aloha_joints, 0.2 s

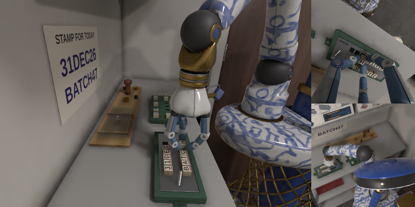R joints -40 23 -4 107 2 50 -55, 408 263 52, 1 0 -100, -1 100 0, 17, tips 0 -16 147, 14 8 147, -14 9 147. Torso joints 479. Base. Camera 492 611 307, -3 -91 -40, -100 0 5
[-0.701, 0.400, -0.063, 1.874, 0.026, 0.864, -0.953, 0.12, 0.000, -0.016, 0.147, 0.014, 0.008, 0.147, -0.014, 0.009, 0.147, 0.479, 0.000, 0.000, 0.000]

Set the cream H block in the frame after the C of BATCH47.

[-0.700, 0.401, -0.063, 1.876, 0.027, 0.860, -0.954, 0.01, 0.000, -0.012, 0.145, 0.010, 0.004, 0.145, -0.010, 0.006, 0.145, 0.479, 0.000, 0.000, 0.000]
